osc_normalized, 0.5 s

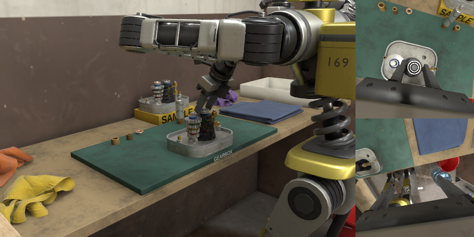R 280 -270 1138, 0 0 -100, 0 -100 0, 110. L 351 62 950, 51 0 -86, 0 -100 0, 44. Base. Camera -356 856 1228, 69 -66 -28, -70 -72 -3

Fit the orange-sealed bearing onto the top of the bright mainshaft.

[0.000, 0.000, 0.000, 0.000, 0.000, 0.000, -1.00, 0.008, 0.004, 0.082, 0.000, 0.000, 0.000, 0.21, 0.000, 0.000, 0.000]
